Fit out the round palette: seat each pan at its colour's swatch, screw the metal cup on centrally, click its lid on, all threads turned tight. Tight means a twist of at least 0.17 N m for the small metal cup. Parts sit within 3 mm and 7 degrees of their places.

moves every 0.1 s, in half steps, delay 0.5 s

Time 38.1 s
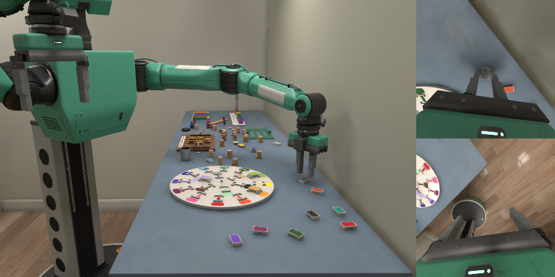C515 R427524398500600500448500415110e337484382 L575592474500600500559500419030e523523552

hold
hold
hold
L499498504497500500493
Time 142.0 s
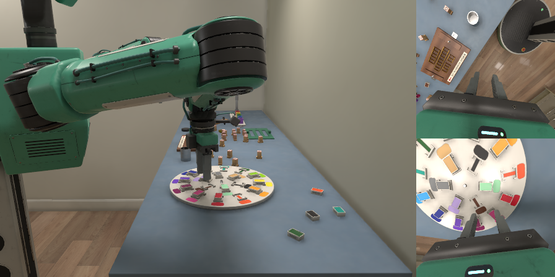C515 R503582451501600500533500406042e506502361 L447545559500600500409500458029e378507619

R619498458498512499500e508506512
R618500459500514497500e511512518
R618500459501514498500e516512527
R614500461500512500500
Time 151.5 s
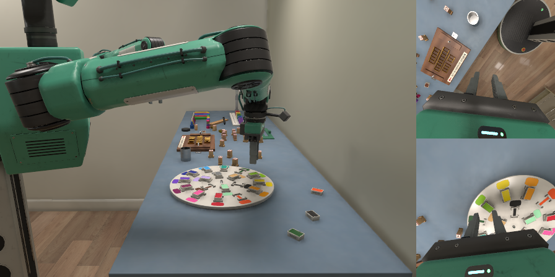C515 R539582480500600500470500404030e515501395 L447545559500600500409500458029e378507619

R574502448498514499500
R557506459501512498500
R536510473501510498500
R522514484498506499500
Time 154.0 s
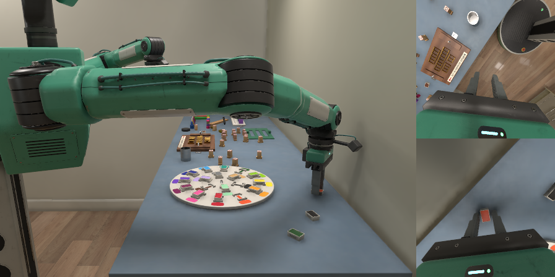C515 R578596454500600500445500416030e516514389 L447545559500600500409500458029e378507619

R498498499500500500504
R498498499
hold
hold
hold
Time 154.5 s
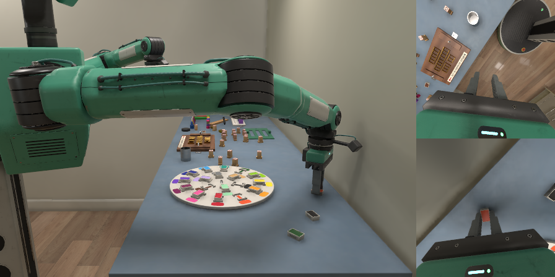C515 R578596454501600500445500416019e516514389 L447545559500600500409500458029e378507619

hold
R498484499
R498468499
R497448497500502500500
R488434495502506501500
R454440489502516501500
R414458480499524502500e483458443
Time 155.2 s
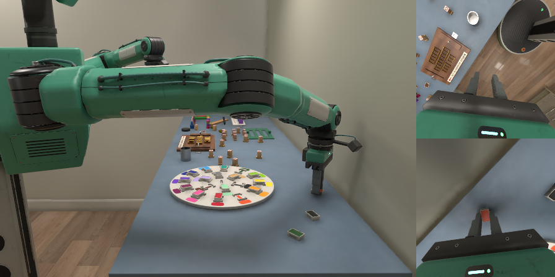C515 R578596454501600500445500416019e516514389 L447545559500600500409500458029e378507619

R391478476499528502500e477462432
R383492475500530500500e476472434
R382500474500532503500
R383500475500532503500
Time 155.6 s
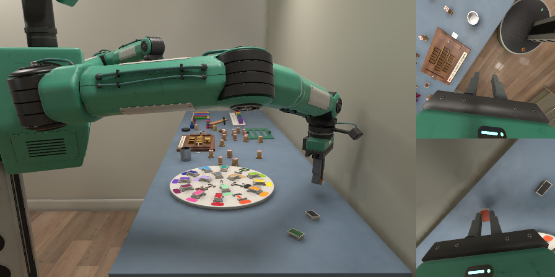C515 R577586454501600501443501418019e515509386 L447545559500600500409500458029e378507619

R385502477499530502500
R391506476499528502500
R411512481500524503500e485498471
R432522486500520503500
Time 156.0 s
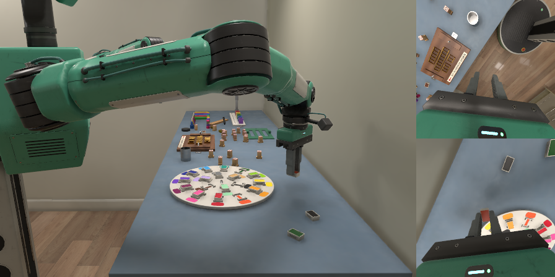C515 R555580449501600500428501431019e510501371 L447545559500600500409500458029e378507619

R460526491500514500500
R481528494500508500500
R493524499
R497518500
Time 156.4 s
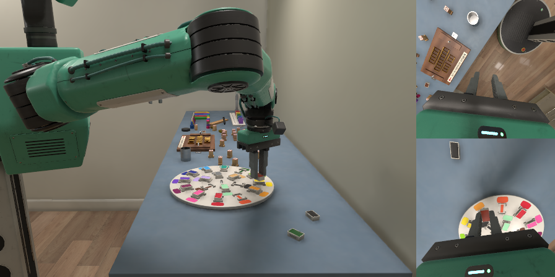C515 R531581444501600500414501449019e505499359 L447545559500600500409500458029e378507619

R498510499
R498506499
hold
hold
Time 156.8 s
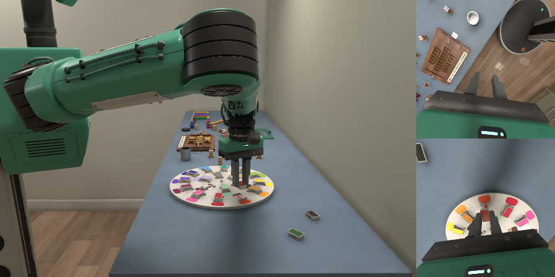C515 R521586442500600500409500459019e504500357 L447545559500600500409500458029e378507619

hold
R498504499
R499510502
R499512502
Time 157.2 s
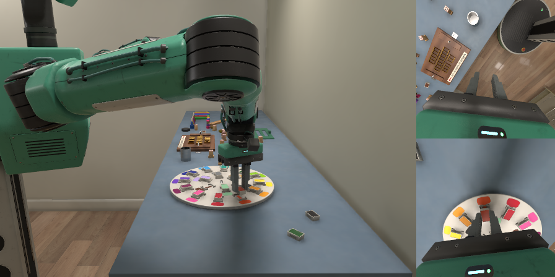C515 R521589442500600500409500459019e505502357 L447545559500600500409500458029e378507619

R498510499
R498508499
R498506499500500500511
hold
hold
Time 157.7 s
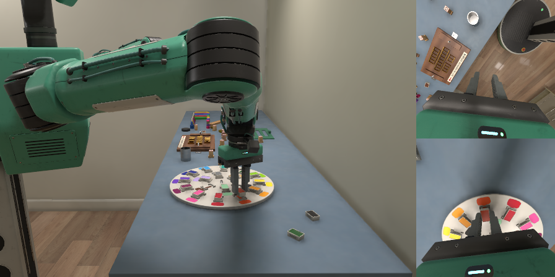C515 R521591443500600500409500459019e505503358 L447545559500600500409500458029e378507619

hold
hold
hold
R498486499
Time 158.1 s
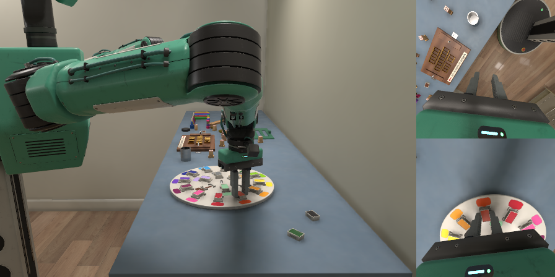C515 R521593443500600500409500459030e505504358 L447545559500600500409500458029e378507619

R500472497
R509458492e492478493
R524450484500504500500
R554460468500506500500
R580478453500506500500
R595492445500508500500
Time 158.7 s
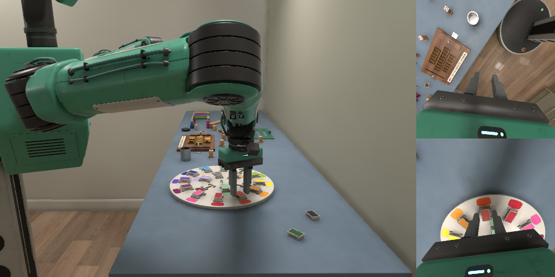C515 R521591443500600500409500459030e505503358 L447545559500600500409500458029e378507619

R598498442500508500500
R593500445498508499500e502504501
R586500450500508497500
R571500458501506498500
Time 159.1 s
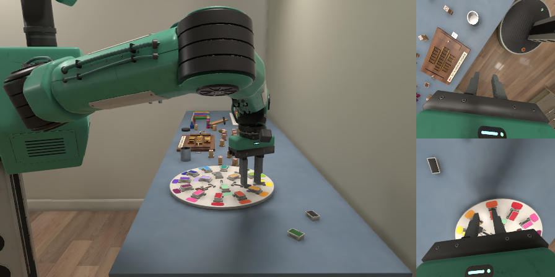C515 R530582438500600500408500462030e503500354 L447545559500600500409500458029e378507619

R556506466500504500500
R537510479498504499500
R518514489
R507516495
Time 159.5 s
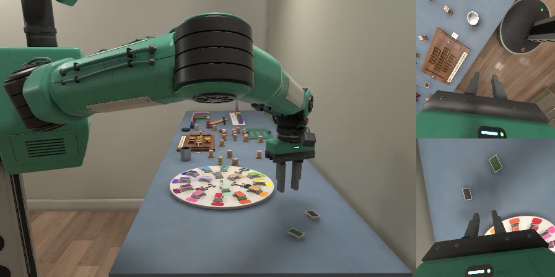C515 R554582424500600500405500469030e502502352 L447545559500600500409500458029e378507619

R501514498
R498510499
R497506500
hold
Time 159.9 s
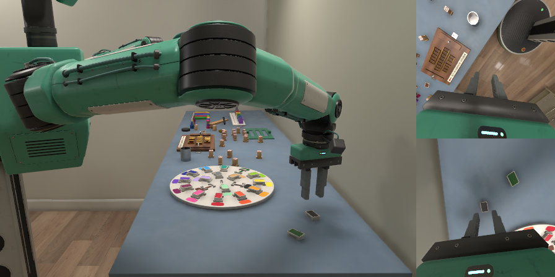C515 R563585419500600500404500471030e503504353 L447545559500600500409500458029e378507619

hold
hold
R498498499
R498500499
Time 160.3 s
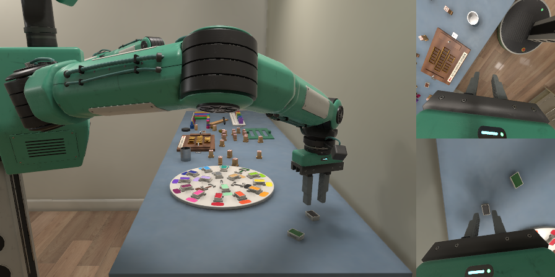C515 R563587419500600500404500471030e503505353 L447545559500600500409500458029e378507619

R498512499
R497524500
R497530500
R498528499
R498520499
R498512499
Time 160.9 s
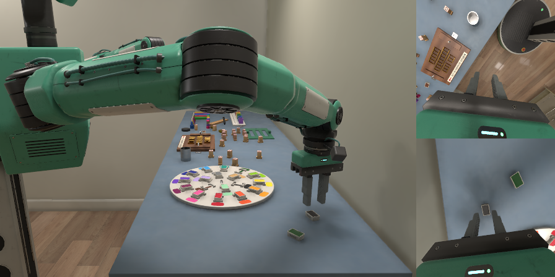C515 R563588419500600500404500471030e503506353 L447545559500600500409500458029e378507619

hold
hold
R497498500501500498484
hold
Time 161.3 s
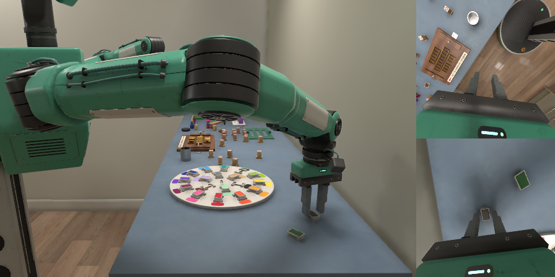C515 R563595419500600500404500471030e504508354 L447545559500600500409500458029e378507619

R498498499500500500500
hold
R498498499500500500493
R497498500500500500504
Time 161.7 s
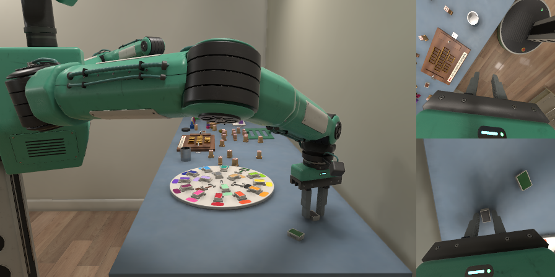C515 R563596419500600500404500471029e504509354 L447545559500600500409500458029e378507619

hold
hold
R498498499
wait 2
R498484499e500490503
R498468499e499484502
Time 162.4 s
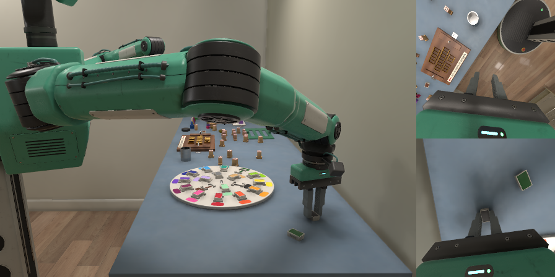C515 R563596419500600500404500471019e504509354 L447545559500600500409500458029e378507619

R496446502500498500500e496478499
R491434508500492500500
R467440535500476500500
R438458565500460500500
R423478582500454500500
R419492586500454500500e517486536
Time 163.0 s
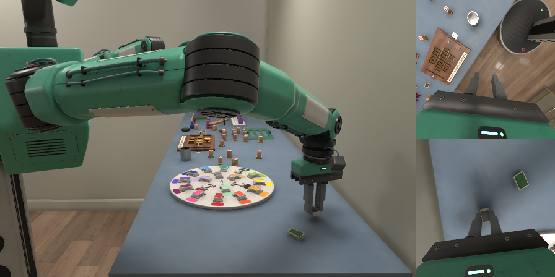C515 R563591419500600500404500471019e504507354 L447545559500600500409500458029e378507619

R417498589499452502500e522484548
R417500587500452500500e522490551
R418500585502454501500e522494554
R422502580502456501500
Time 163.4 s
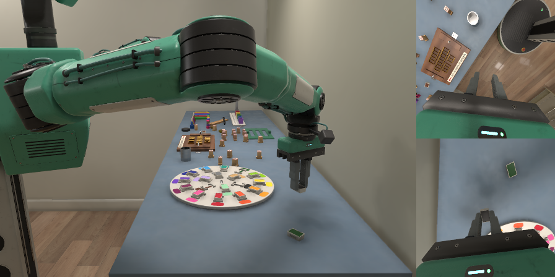C515 R554580429501600500413501451019e503502354 L447545559500600500409500458029e378507619

R434510570500460500500
R448520553500468500500
R468526531502478501500
R485528511502488501500
